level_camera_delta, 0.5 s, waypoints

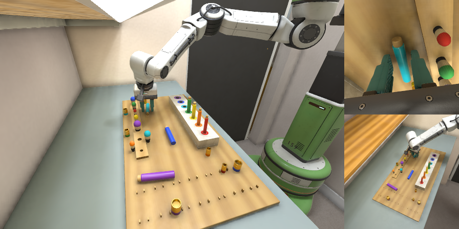R -111 343 637, -3 97 25, -99 0 -12, 32. Camera 1293, 1 51 86, 100 -1 0

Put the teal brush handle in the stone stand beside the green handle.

R500503500500500500468
